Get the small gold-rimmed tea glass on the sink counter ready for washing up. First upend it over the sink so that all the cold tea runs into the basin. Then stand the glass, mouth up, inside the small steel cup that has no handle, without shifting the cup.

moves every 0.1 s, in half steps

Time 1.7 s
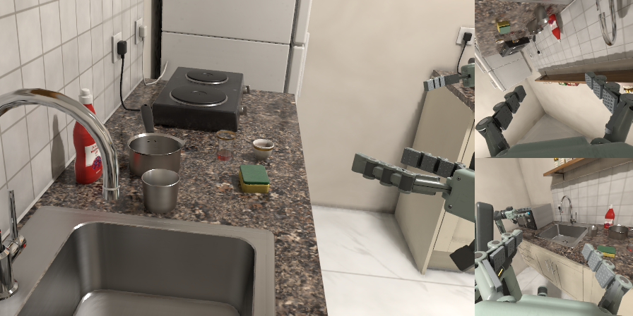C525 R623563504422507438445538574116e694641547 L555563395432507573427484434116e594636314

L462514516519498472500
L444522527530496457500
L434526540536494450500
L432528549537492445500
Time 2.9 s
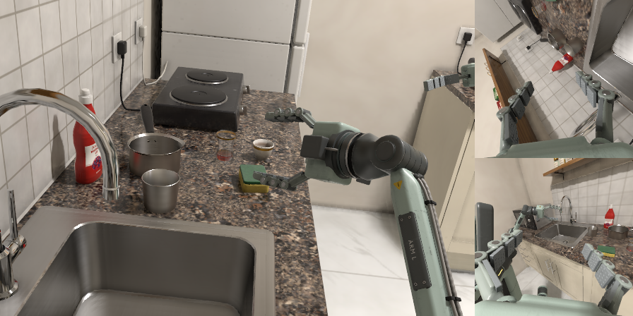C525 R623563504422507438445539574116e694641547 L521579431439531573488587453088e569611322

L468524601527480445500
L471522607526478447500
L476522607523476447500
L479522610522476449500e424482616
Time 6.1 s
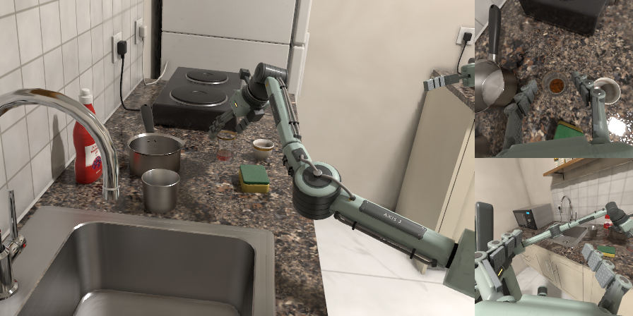C525 R623563504422507438445539574116e694641547 L504620548464579550582500558074e546602440

hold
L500500500500500500464
hold
hold
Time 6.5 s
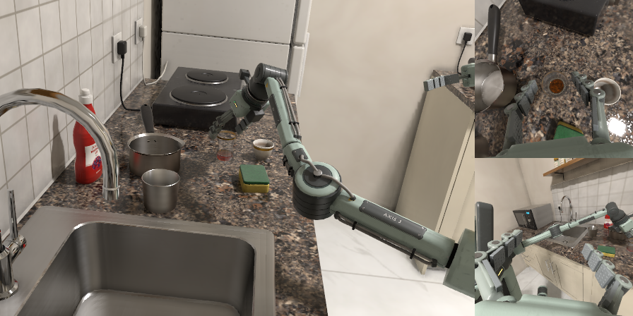C525 R623563504422507438445539574116e694641547 L504620548464579550582500558070e546602440

hold
hold
hold
hold
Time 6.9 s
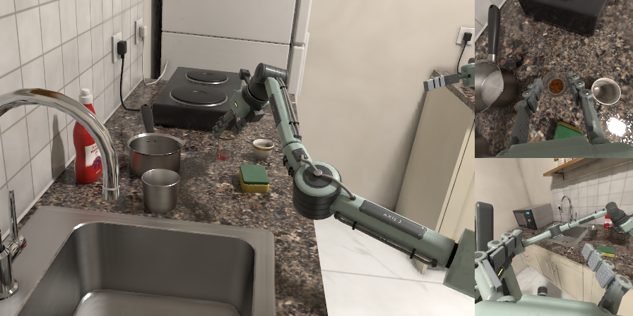C525 R623563504422507438445539574116e694641547 L504620548464579550582500558051e546602440

hold
L500496500
L498482499
L500466497
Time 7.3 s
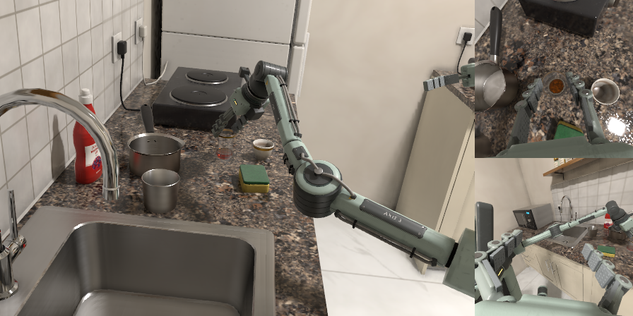C525 R623563504422507438445539574116e694641547 L504619548464579550582500558050e547601441

L499454492
L497452488
L497470490
hold
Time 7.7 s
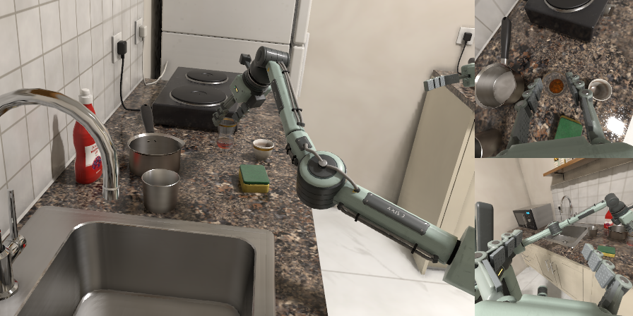C525 R623563504422507438445538574116e694641547 L504610546464579550582500558050e547597441

hold
hold
L496494489
L492488474
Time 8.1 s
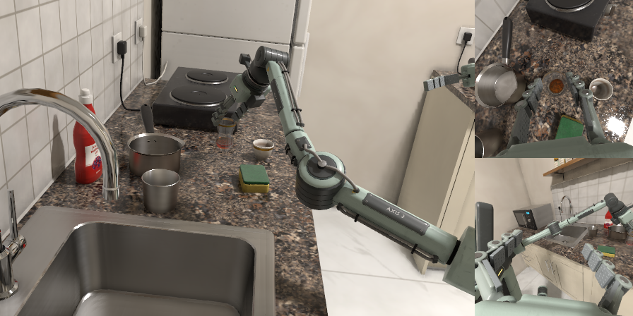C525 R623563504422507438445539574116e694641547 L503609545464579550582501558050e547597440

L485478451
L479470429
L472464411e466494426
L469464399498502499500
